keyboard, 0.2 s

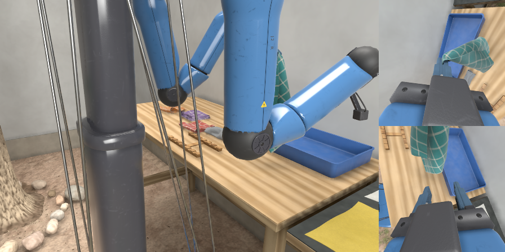R 381 211 791, -2 66 75, 85 -38 36, 56. L 294 71 969, 71 64 28, -51 75 -41, 2. Base. Camera 478, 0 32 95, 100 -1 0

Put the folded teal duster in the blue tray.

R> d4 f16 s4 i2 q2 j4 L> z2
